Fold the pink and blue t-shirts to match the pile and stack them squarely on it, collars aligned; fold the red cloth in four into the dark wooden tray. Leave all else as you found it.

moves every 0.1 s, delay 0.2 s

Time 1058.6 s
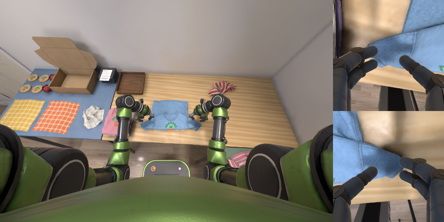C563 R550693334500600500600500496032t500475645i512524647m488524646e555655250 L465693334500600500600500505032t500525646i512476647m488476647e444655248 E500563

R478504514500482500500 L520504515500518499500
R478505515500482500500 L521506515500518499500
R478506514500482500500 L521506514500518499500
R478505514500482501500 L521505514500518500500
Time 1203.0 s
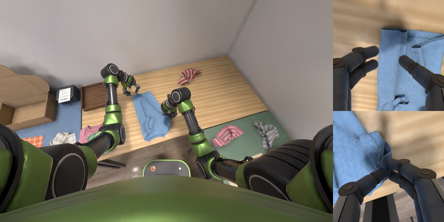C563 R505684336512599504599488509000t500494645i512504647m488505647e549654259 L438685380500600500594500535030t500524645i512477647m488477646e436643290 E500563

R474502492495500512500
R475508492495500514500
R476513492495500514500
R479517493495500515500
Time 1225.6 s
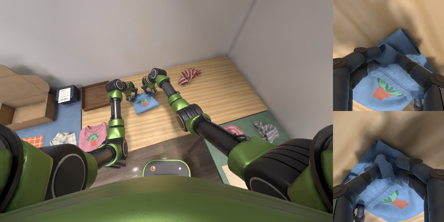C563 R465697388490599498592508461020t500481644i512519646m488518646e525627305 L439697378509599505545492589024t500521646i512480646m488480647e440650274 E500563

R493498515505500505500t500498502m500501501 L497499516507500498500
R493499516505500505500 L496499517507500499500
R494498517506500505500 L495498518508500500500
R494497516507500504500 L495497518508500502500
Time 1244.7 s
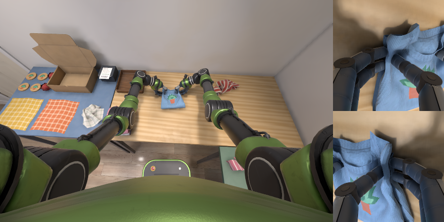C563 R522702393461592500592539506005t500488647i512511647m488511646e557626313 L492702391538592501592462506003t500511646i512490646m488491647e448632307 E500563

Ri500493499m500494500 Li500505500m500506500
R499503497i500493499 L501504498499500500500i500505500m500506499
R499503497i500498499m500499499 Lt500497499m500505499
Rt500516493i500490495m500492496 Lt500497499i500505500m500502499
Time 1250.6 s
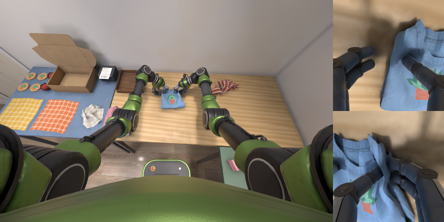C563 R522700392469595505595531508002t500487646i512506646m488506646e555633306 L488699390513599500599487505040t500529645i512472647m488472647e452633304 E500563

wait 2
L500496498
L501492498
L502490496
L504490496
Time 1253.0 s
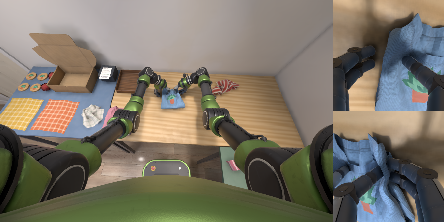C563 R522700392469595505595531508002t500487646i512506646m488506646e555632306 L491702389512599500599488505040t500529646i512472646m488472647e453634304 E500563

hold
L500504499
hold
Lt500500499i500500501
hold
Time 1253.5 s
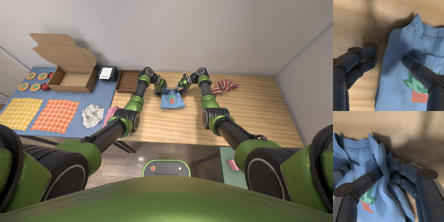C563 R522700393469595505595531508002t500487646i512506646m488506646e555632307 L491702390512599500599488506040t500529646i512472646m488472646e454633305 E500563

Lm500499501
hold
Lt500499500
Li500499501
Lt500499501
hold
L500504498500500500500
L500504498500500502500
L500505498500500503500
L500505498500500504500
L500505498500500504500
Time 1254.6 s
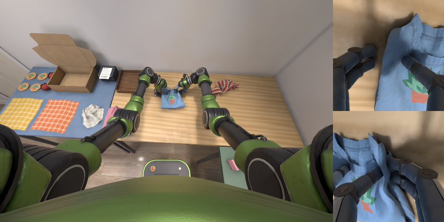C563 R522700393469595505595531508002t500487646i512506646m488506646e555632307 L491702390511599500599489506039t500529646i512472647m488472647e454633304 E500563

hold
Lt500501500m500499500
hold
hold
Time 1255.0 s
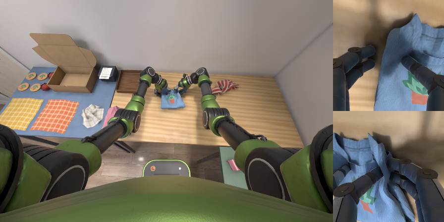C563 R522700393469595505595531508002t500487646i512506646m488506646e555632307 L492702390508600500600492506039t500528645i512472647m488472647e454633304 E500563

Lt500501501
hold
Lt500501501
Lm500501500
hold
Lt500497501i500505500m500505500
L500505499500500499500t500496501i500506500m500506500
L501504499500500497500t500495500
L502504499499500496500t500495500i500506500m500506500
L503504498499499497500t500499500i500506500m500506500
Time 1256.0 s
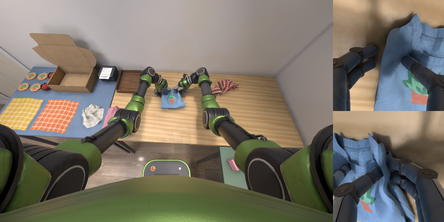C563 R522700393469595505595531508002t500487646i512506646m488506646e555632307 L492702390508600501599492505035t500527646i512475647m488475647e454633304 E500563

L503504498500500498500t500501500i500506500m500506500
L503504498500500498500i500506500m500506500
L504504498500500497500i500505500m500506500
L504504498500500496500i500505500m500505500
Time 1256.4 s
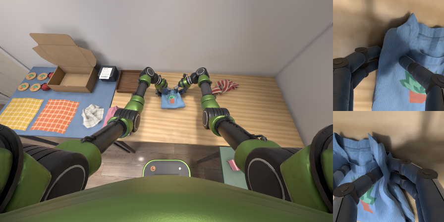C563 R522700393469595505595531508002t500487646i512506646m488506646e555632307 L493702390513599500599487506025t500524645i512482647m488482647e454633304 E500563

L505504498500500495500i500505500m500505500
L505504498500500495500i500505500m500505500
L504505498499500494500i500505500m500505500
L504505498499500492500i500504500m500504500
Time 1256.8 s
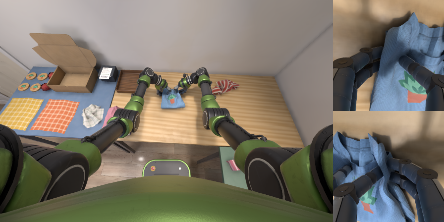C563 R522700392469595505595531508002t500487646i512506646m488506646e555632306 L494702390517599501598483506019t500524645i512488646m488488647e454633304 E500563

L504504498499500489500i500504500m500504500
L504504498500500487500i500503501m500504501
L503504498500500490500i500503501m500503501
L502504498i500503501m500503501
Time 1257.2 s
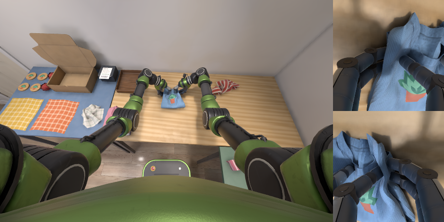C563 R522700392469595505595531508002t500487646i512506646m488506646e555632306 L495703390525597500597475506014t500525645i512494646m488494646e453633305 E500563

L502504497i500503501m500503501
L502504497t500489497i500505497m500506497
L502504497t500477491i500513492m500514492
L502504497t500469486i500519488m500520488
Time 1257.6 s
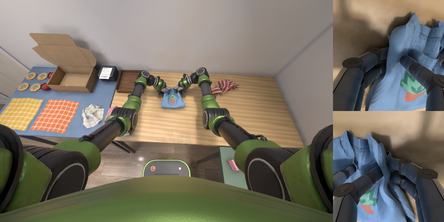C563 R522700392469595505595531508002t500487646i512506646m488506646e555632306 L496703390533594500594467506010t500526645i512499646m488499646e451632306 E500563

Li500516490m500518489
Lt500474488m500517490
Li500515491
hold
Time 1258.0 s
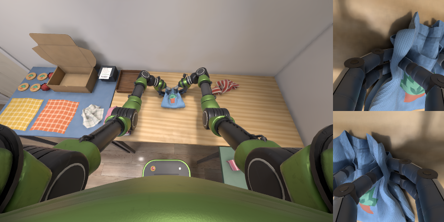C563 R522700392469595505595531508002t500487646i512506646m488506646e555632306 L497704390534594501594466506000t500520643i512503643m488503644e451632306 E500563

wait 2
R500497499 L498501497
R500495498 L498498497501500501500
R500493498501500500500 L497494496502500501500
R500491497502500500500 L496489496504500501500
R500489496 L495486496504500502500i500516491
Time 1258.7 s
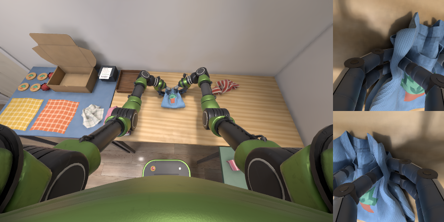C563 R522700392469595505595531508002t500487646i512506646m488506646e555633306 L496703390534594501594466506000t500519643i512503643m488504644e451632305 E500563

R500487496502500500500 L495483497505500502500
R500487496502500500500 L496483497505500502500m500517490
R501488497502500500500 L496484497505500501500
R501490497 L496486497504500501500
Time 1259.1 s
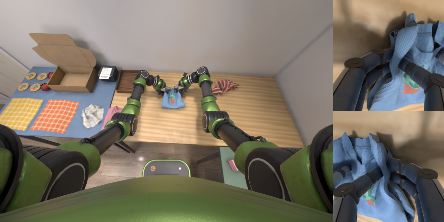C563 R522696391469595507595530508002t500487646i512506646m488506646e555635303 L495699389532595505595468504000t500518643i512503643m488503644e451636301 E500563

R500492498 L497489497
R500495498501500500500 L498493498
L499496499501500500500
hold
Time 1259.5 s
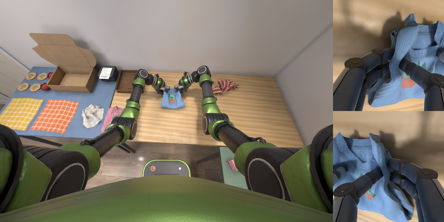C563 R522693391469595509595530509002t500487646i512506646m488506646e555636301 L494695388531595509595469503000t500518643i512503644m488504644e450639297 E500563

hold
hold
R499495496502500500500 L500493496502500500500
R499489492504500500500 L500487493504500501500
R498481486507500499500 L500478487506500501500
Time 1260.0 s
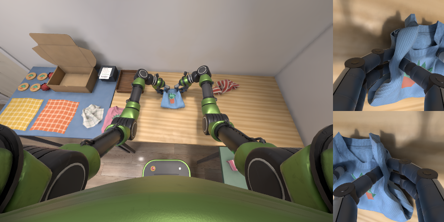C563 R522693391469595509595530509002t500487646i512506646m488506646e555637301 L494695388531595510595469503000t500518643i512503644m488504644e450639296 E500563

R498474482509501499500 L499472483509500502500
R498471478510501498500 L499468480510501502500
R497469477510501498500 L498467479511501502500
R497469476509501499500 L498467478509501502500i500517490
